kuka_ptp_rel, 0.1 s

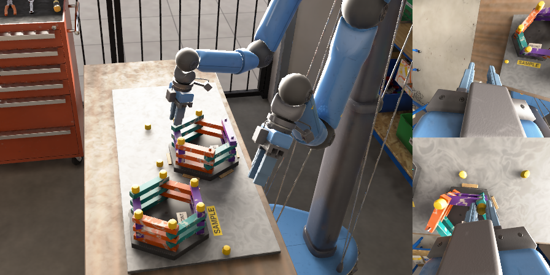R joints -25 20 90 -2 -100 10, 541 -8 1029, 16 4 -99, 26 -97 0, 23. L joints 41 15 132 0 -114 -45, 424 516 1227, 41 36 -84, 1 -92 -39, 32. Torso joints 844. Base. Camera 744 1328 2020, -18 -76 -62, -98 19 4

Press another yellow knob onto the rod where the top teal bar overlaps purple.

R: PTP_REL {A1 -0.01, A2 -0.12, A3 -0.27, A4 0.00, A5 0.39, A6 0.02}
R: GRIP(0.0)
